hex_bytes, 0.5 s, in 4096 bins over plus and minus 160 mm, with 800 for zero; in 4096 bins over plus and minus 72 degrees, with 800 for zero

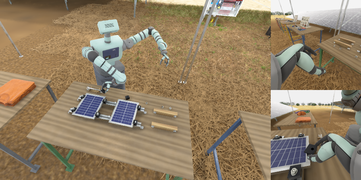R -256 851 861, -47 72 -51, -73 0 68, 19, tips 14 17 105, 14 60 105, 5 38 53. L 311 772 1178, -39 71 -58, -83 -1 55, 34, tips 13 -7 105, 13 -71 105, 5 -36 63. Base. Camera 966, 2 70 72, 100 -3 0

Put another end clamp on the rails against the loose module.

9684BE978AD17FB51BF438008008008008008008008008008008037FD80080080091C800800800800800800800800800800800800
